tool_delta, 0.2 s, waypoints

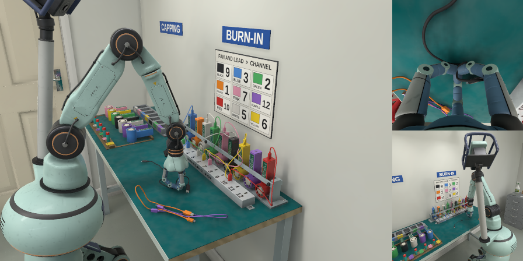R -82 673 1088, -1 100 0, 100 1 -1, 0, tips 0 -6 135, 6 3 134, -5 3 135. Base. Camera 683, 0 37 93, 100 1 0

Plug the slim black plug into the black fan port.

R500500500500500500500t500509493i490495492m511493492 B500500500
